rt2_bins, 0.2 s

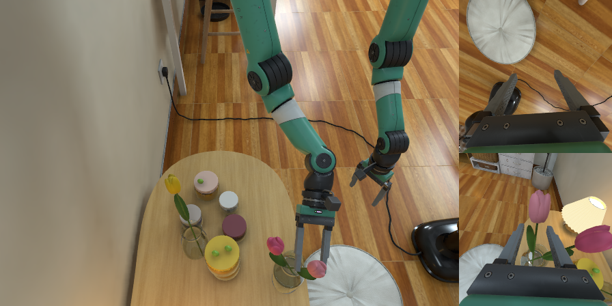R 483 -69 243, 84 -19 -51, -14 -98 14, 48. L 219 201 66, 9 -2 -100, -86 -51 -6, 80. Base. Camera 679 -256 991, -58 3 -81, 8 100 -2

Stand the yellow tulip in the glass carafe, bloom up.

0 128 128 128 128 128 128 101 128 128 128 128 128 128 0 128 128 128
